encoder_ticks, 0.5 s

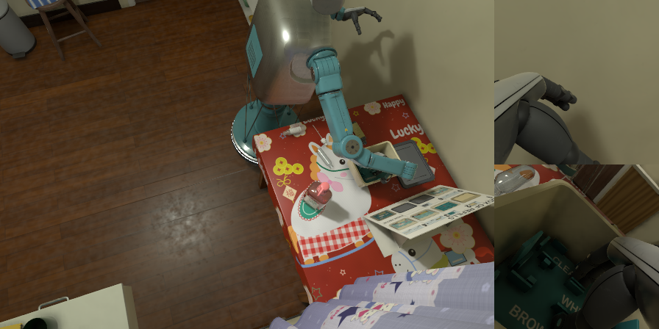R joints 20 62 -10 63 96 -97 -120, 353 -521 695, -3 -1 -100, -16 99 -1, 45, tips 15 14 124, 21 74 126, 4 74 125. L joints -3 12 -6 139 39 -32 52, 462 100 942, 41 -90 -14, -90 -38 -22, 96, tips 15 12 123, 21 -106 124, 4 -106 125. Torso joints 207. Base. Camera -369 -939 2061, 10 36 -93, 98 -19 3
2279,2755,1936,2767,3145,945,684,45,15,14,124,21,74,126,4,74,125,2010,2187,1979,3629,2490,1678,2636,96,15,12,123,21,-106,124,4,-106,125,207,0,0,2048

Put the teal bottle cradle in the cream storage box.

2281,2751,1934,2764,3141,948,682,55,15,8,124,21,82,125,4,81,125,2010,2187,1979,3629,2490,1678,2636,96,15,12,123,21,-106,124,4,-106,125,207,0,0,2048
